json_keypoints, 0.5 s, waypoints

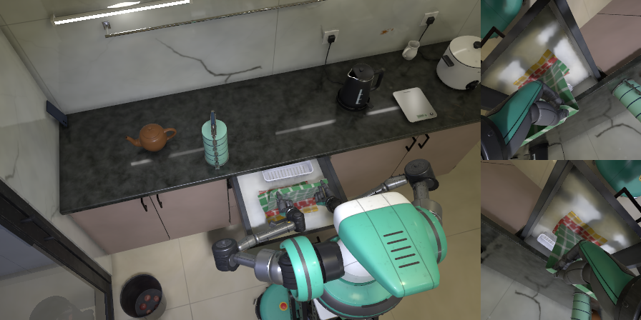R 430 -90 976, 100 0 -8, -8 0 -100, 0, tips 15 40 126, 25 47 125, 6 50 126, -10 43 56, -22 42 51. L 432 114 965, 100 0 -6, 6 0 100, 0, tips 18 -41 125, 21 -53 126, 6 -46 125, -10 -43 56, -22 -42 51. Base. Camera -264 460 2518, 50 -12 -85, -25 -97 -1
{"right": {"points": [310.2, -90.0, 986.0, 430.6, -90.0, 986.4, 429.0, -90.1, 966.4], "thumb": [14.6, 40.5, 125.5], "index": [25.3, 46.8, 124.5], "middle": [6.1, 50.4, 125.6], "ring": [-9.9, 43.2, 56.1], "little": [-21.9, 41.9, 51.2]}, "left": {"points": [311.8, 113.8, 973.2, 432.2, 114.0, 975.4, 430.9, 114.1, 955.4], "thumb": [18.5, -40.9, 124.8], "index": [20.7, -52.8, 126.0], "middle": [6.4, -46.1, 125.2], "ring": [-9.7, -43.1, 55.8], "little": [-21.8, -41.5, 50.9]}, "base": [0.0, 0.0, 0.000]}

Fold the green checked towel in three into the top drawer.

{"right": {"points": [297.4, -90.2, 977.4, 417.8, -90.2, 974.4, 415.6, -90.3, 954.5], "thumb": [18.6, 73.2, 110.5], "index": [18.9, 34.8, 119.2], "middle": [4.9, 37.2, 116.8], "ring": [-10.3, 42.7, 55.6], "little": [-21.3, 41.0, 51.4]}, "left": {"points": [298.2, 113.7, 963.1, 418.6, 113.9, 961.7, 416.7, 113.9, 941.8], "thumb": [18.7, -70.6, 110.4], "index": [19.3, -36.5, 119.6], "middle": [4.2, -32.8, 116.7], "ring": [-9.8, -43.4, 55.6], "little": [-21.5, -41.5, 50.9]}, "base": [0.0, -0.2, 0.000]}
